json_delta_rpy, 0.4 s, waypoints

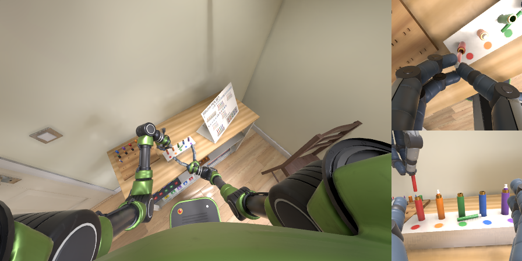R 471 15 99, 85 45 26, 47 -88 0, 126, tips 0 -75 146, 12 74 147, -12 74 147. L 499 135 151, 9 9 -99, -21 -97 -10, 0, tips 0 8 144, 12 -8 147, -12 -1 144. Base. Camera 102 -11 939, 54 -8 -84, -15 -99 0

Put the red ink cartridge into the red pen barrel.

{"right": {"position": {"x": 0.0, "y": 0.3, "z": 0.0}, "thumb": {"thumb_x": 0.0, "thumb_y": 0.1, "thumb_z": 0.0}, "index": {"index_x": 0.0, "index_y": -0.1, "index_z": 0.0}, "middle": {"middle_x": 0.0, "middle_y": -0.1, "middle_z": 0.0}}, "left": {"position": {"x": -0.3, "y": -2.0, "z": -2.9}, "rotation": {"roll": -0.3, "pitch": -0.1, "yaw": 0.0}, "thumb": {"thumb_x": 0.0, "thumb_y": -8.0, "thumb_z": -4.0}, "index": {"index_x": 0.0, "index_y": 12.9, "index_z": -6.0}, "middle": {"middle_x": 0.0, "middle_y": 3.0, "middle_z": -1.8}}, "base": {"forward": -0.1, "left": -0.2, "turn_left": 0.0}}
